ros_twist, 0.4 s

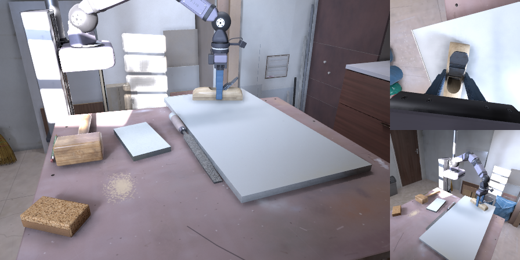R 537 -246 37, 0 0 -100, -34 -94 0, 53. Camera 106 -1276 402, 27 86 -43, 95 -31 -1

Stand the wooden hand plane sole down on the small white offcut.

twist: {linear: {x: -0.003, y: -0.003, z: 0.037}, angular: {x: 0.00, y: 0.00, z: -0.01}}
gripper: {position: 0.037}
